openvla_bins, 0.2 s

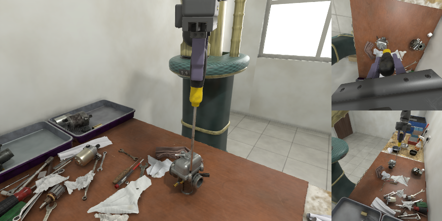R 63 -76 377, 1 91 42, -28 40 -87, 33. Camera 437, -3 -91 -41

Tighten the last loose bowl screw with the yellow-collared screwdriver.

128 127 129 127 54 93 54
